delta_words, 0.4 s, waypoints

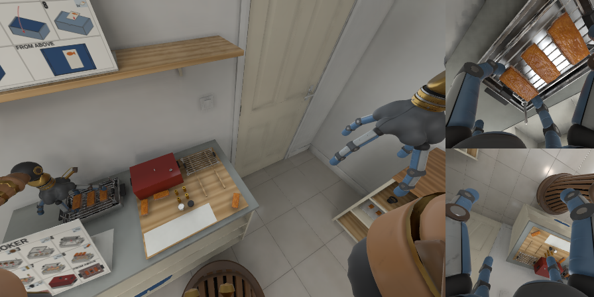R 436 376 300, 0 100 0, -99 0 -12, 195, tips 0 -110 179, 109 0 179, 0 109 179, -109 0 179. L -773 826 357, 0 100 0, 89 0 46, 195, tips 0 142 158, 52 0 182, 0 -139 161, -50 0 181. Base. Camera 906, 0 75 66, 100 0 0

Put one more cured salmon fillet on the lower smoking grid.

R right 0 tipaway 0 L right 1 down 1 near 1t500500501i495500499m500499499r505500499 B500500500
